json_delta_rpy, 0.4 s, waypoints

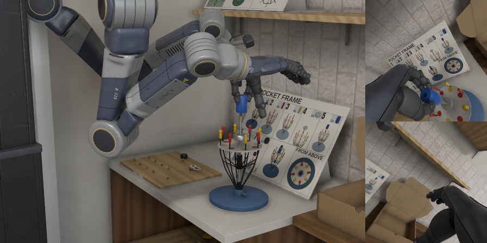R 380 -360 377, 57 -9 -82, 81 -14 57, 96, tips 15 -12 123, 21 106 124, 4 106 125, -13 107 122, -28 104 102. L 535 -87 311, 0 0 -100, -99 -10 0, 22, tips 15 -27 124, 24 -64 125, 6 -65 125, -10 -43 56, -22 -41 51. Base. Camera -487 -1110 597, 60 76 -24, 78 -62 0

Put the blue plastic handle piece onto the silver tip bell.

{"right": {"position": {"x": 0.0, "y": -0.2, "z": 0.0}, "rotation": {"roll": -0.1, "pitch": 0.0, "yaw": 0.0}}, "left": {"position": {"x": -0.5, "y": 0.4, "z": -8.8}, "grip": 0.08, "thumb": {"thumb_x": 1.1, "thumb_y": -16.8, "thumb_z": -4.9}, "index": {"index_x": -1.5, "index_y": 6.9, "index_z": -2.2}, "middle": {"middle_x": -0.2, "middle_y": 8.7, "middle_z": -3.2}, "ring": {"ring_x": -0.1, "ring_y": 0.6, "ring_z": 0.2}, "little": {"little_x": 0.7, "little_y": 0.8, "little_z": 0.8}}, "base": {"forward": -0.1, "left": -0.1, "turn_left": 0.0}}
